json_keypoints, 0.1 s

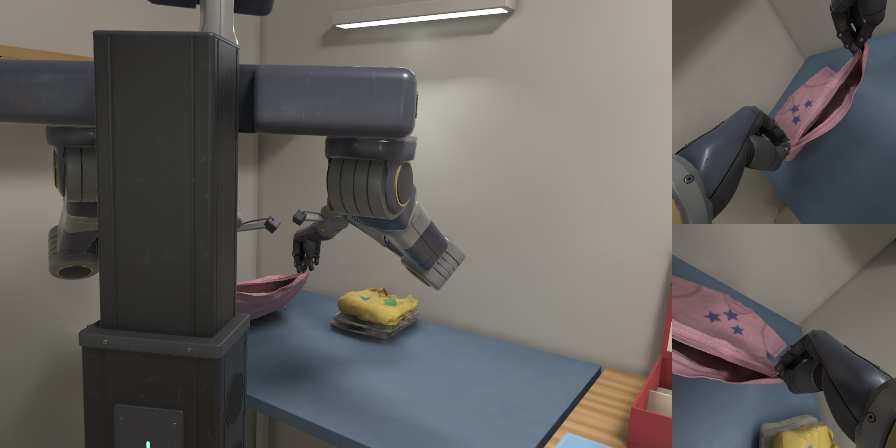R 638 -8 151, 13 12 -98, 71 68 18, 0, tips 13 50 120, 21 52 125, 2 57 126, -13 49 122, -27 51 109. L 446 133 151, 17 8 -98, -89 -42 -18, 0, tips 16 -50 119, 17 -58 125, 4 -54 123, -12 -53 122, -27 -54 110. Base. Camera -725 -276 484, 98 14 -16, 14 -99 4
{"right": {"points": [621.7, -22.7, 268.5, 630.6, -14.7, 148.7, 644.8, -1.1, 152.3], "thumb": [12.7, 50.1, 120.1], "index": [20.8, 52.4, 124.5], "middle": [1.9, 56.6, 125.8], "ring": [-12.7, 49.3, 121.5], "little": [-27.2, 51.3, 109.2]}, "left": {"points": [425.9, 123.7, 268.9, 436.9, 128.9, 149.1, 454.6, 137.4, 152.7], "thumb": [16.4, -50.0, 119.4], "index": [17.4, -58.3, 124.7], "middle": [4.1, -54.2, 123.4], "ring": [-12.2, -53.0, 121.9], "little": [-27.2, -54.1, 109.5]}, "base": [0.0, 0.0, 0.000]}

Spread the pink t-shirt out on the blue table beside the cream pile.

{"right": {"points": [608.3, -27.8, 288.3, 619.2, -17.8, 168.8, 633.8, -4.9, 172.9], "thumb": [19.0, 72.1, 107.2], "index": [19.5, 36.8, 116.7], "middle": [4.2, 44.6, 119.9], "ring": [-12.7, 48.5, 121.5], "little": [-27.1, 51.3, 109.2]}, "left": {"points": [419.2, 130.0, 288.8, 433.2, 135.9, 169.4, 451.3, 143.4, 173.5], "thumb": [18.9, -69.5, 108.4], "index": [19.4, -39.4, 116.8], "middle": [4.3, -49.0, 120.7], "ring": [-12.2, -53.7, 121.9], "little": [-27.1, -54.1, 109.5]}, "base": [0.2, -0.1, 0.000]}
